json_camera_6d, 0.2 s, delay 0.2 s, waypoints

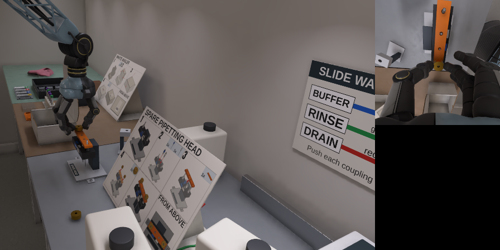R -385 -3 1108, -9 93 36, -83 13 -54, 22, tips 0 -21 177, 30 47 178, 0 24 178, -30 46 178. Camera 592, 8 -93 -37
{"arm": {"position": [-0.385, -0.003, 1.108], "rotation": [0.545, 0.350, -0.762, -0.834, 0.133, -0.536], "gripper": 0.022, "thumb": [0.000, -0.021, 0.177], "index": [0.030, 0.047, 0.178], "middle": [0.000, 0.024, 0.178], "ring": [-0.030, 0.046, 0.178]}}

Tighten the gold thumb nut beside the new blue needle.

{"arm": {"position": [-0.385, -0.003, 1.107], "rotation": [-0.222, 0.342, -0.913, -0.971, -0.161, 0.176], "gripper": 0.007, "thumb": [0.000, -0.006, 0.171], "index": [0.030, 0.046, 0.178], "middle": [0.000, 0.005, 0.171], "ring": [-0.030, 0.046, 0.178]}}
